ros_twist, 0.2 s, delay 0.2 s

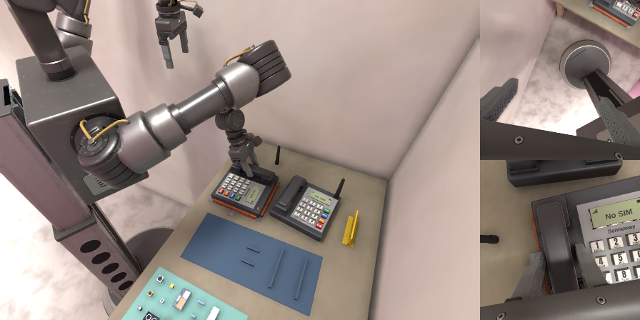R 466 -227 64, 20 -36 -91, -87 -49 0, 42. L 376 70 394, 0 0 -100, -76 -65 0, 110. Base. Camera 74 -733 754, 39 58 -71, 82 -57 -1

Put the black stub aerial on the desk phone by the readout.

right_twist: {linear: {x: -0.001, y: -0.002, z: 0.015}, angular: {x: 0.00, y: 0.00, z: 0.00}}
right_gripper: {position: 0.042}
left_twist: {linear: {x: 0.000, y: 0.000, z: 0.000}, angular: {x: 0.00, y: 0.00, z: 0.00}}
left_gripper: {position: 0.110}
cmd_vel: {linear: {x: 0.000, y: 0.000}, angular: {z: 0.00}}
